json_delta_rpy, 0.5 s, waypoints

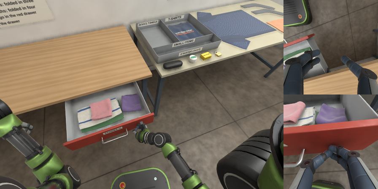R 432 -49 709, 72 14 -68, 19 -98 0, 0, tips 0 -4 145, 12 4 145, -12 4 146. L 422 503 940, 8 2 -100, 24 97 3, 53, tips 0 36 145, 12 -34 146, -12 -34 147. Base. Head -10 55. Camera 102 -12 1552, 57 -10 -82, -17 -99 0

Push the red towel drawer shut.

{"right": {"position": {"x": 71.5, "y": 13.4, "z": 0.3}, "rotation": {"roll": 0.0, "pitch": 0.0, "yaw": -0.1}, "thumb": {"thumb_x": 0.0, "thumb_y": 0.8, "thumb_z": -0.9}, "index": {"index_x": 0.0, "index_y": 0.9, "index_z": 0.3}, "middle": {"middle_x": 0.0, "middle_y": -0.3, "middle_z": 0.1}}, "left": {"thumb": {"thumb_x": 0.0, "thumb_y": 0.8, "thumb_z": 0.1}, "index": {"index_x": 0.0, "index_y": -0.8, "index_z": 0.4}, "middle": {"middle_x": 0.0, "middle_y": -0.3, "middle_z": -0.2}}, "base": {"forward": 0.6, "left": 0.0, "turn_left": 0.0}, "head": {"pan": 0.0, "tilt": 0.1}}
